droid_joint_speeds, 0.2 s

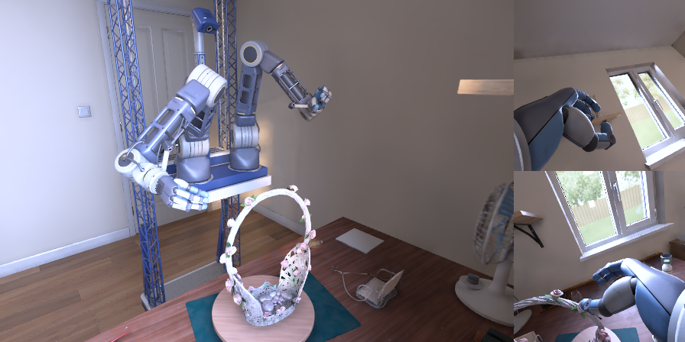R joints 10 46 -50 109 -62 -89 122, 708 -368 414, 52 78 -36, 84 -55 2, 36, tips 13 15 105, 20 63 105, 5 64 105, -9 34 56. L joints -24 10 -52 134 -53 -92 61, 642 119 609, 62 -73 -29, -46 -5 -89, 15, tips 14 -20 90, 14 -59 92, 5 -37 62, -8 -34 56. Torso joints 643. Camera 1270 -669 678, -74 61 -30, 64 77 0

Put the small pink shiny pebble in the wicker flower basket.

[0.32, 0.53, 0.13, -0.67, -0.24, -0.24, -0.03, 0.55, 0.000, 0.000, 0.000, 0.000, 0.000, 0.000, 0.000, 0.000, 0.000, 0.000, 0.000, 0.000, 0.24, 0.59, -0.01, -0.08, -0.45, -0.72, -0.44, 0.82, 0.000, 0.000, 0.000, 0.000, 0.000, 0.000, 0.000, 0.000, 0.000, 0.000, 0.000, 0.000, -0.003]
